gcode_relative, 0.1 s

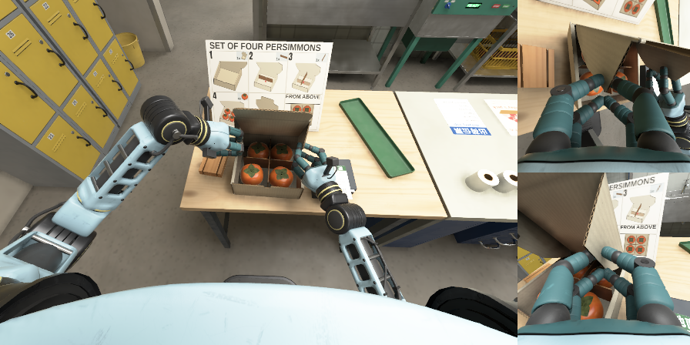R 486 -109 149, 93 36 -9, 35 -93 -12, 0, tips 19 -9 131, 19 4 128, -19 4 130, -19 -5 130. L 469 76 184, 38 -46 -80, -11 -88 46, 0, tips 18 6 131, 19 -6 129, -19 -5 130, -19 5 130. Base. Camera 119 4 636, 51 2 -86, 3 -100 0

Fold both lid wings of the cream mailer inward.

T1 G91 G1 X-3.1 Y-2.9 Z-6.0 A-1.1 B-2.2 C1.5 S0.4
T2 G91 G1 X-5.2 Y1.8 Z-8.2 A1.0 B-2.3 C-1.5 S0.0
T2 M100 (thumb) 0.0 1.7 1.6
T2 M100 (index) 0.0 -3.0 3.0
T2 M100 (middle) 0.0 -2.6 3.2
T2 M100 (ring) 0.0 3.0 3.2
